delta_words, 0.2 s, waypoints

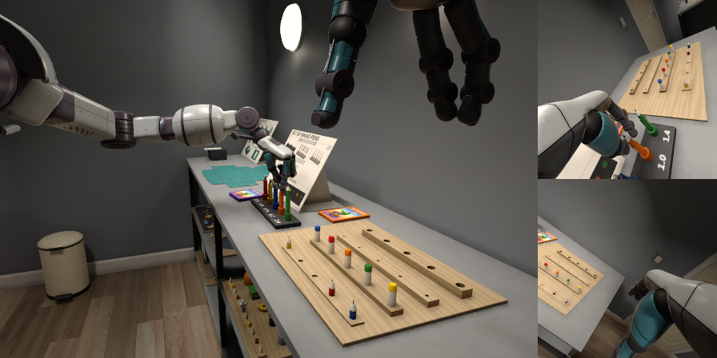R 115 10 314, 0 100 0, 93 0 37, 119, tips 21 -14 152, 30 130 154, 6 130 155. L 40 290 1127, 9 100 -2, -89 9 46, 0, tips 9 -46 153, 37 -66 155, 9 -56 87. Base. Camera 415, 0 23 97, 100 2 0

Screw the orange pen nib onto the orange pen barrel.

R right 0 L right 0 open 4t508508500i492493500m500500500 B500500500
